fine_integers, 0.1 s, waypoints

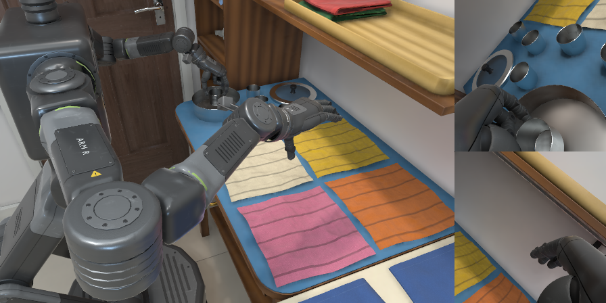R 477 -279 1022, 47 17 -86, 81 29 50, 96, tips 15 -12 123, 21 106 124, 4 106 125, -13 107 122, -28 104 102. L 461 313 836, 0 0 -100, -94 35 0, 33, tips 14 -12 124, 15 -77 125, 6 -45 62, -10 -43 56, -22 -42 50. Base. Camera 105 -822 1470, 26 75 -61, 94 -35 -3
47749,-27938,102228,15944,22684,6106,9600,1494,-1203,12307,2111,10565,12424,395,10633,12532,-1254,10668,12163,-2815,10436,10223,46060,31311,83606,17940,-25740,-33,3344,1366,-1233,12430,1468,-7665,12528,621,-4488,6243,-1014,-4283,5594,-2180,-4163,5044,0,0,0

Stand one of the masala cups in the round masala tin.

47726,-27938,102294,15949,22682,6125,9600,1492,-1200,12307,2112,10562,12425,393,10631,12533,-1256,10666,12164,-2816,10434,10224,46051,31290,81456,18025,-25847,-53,1860,1413,-2751,12242,1639,-6104,12250,622,-4490,6234,-1041,-4226,5627,-2054,-3989,5192,51,-58,6
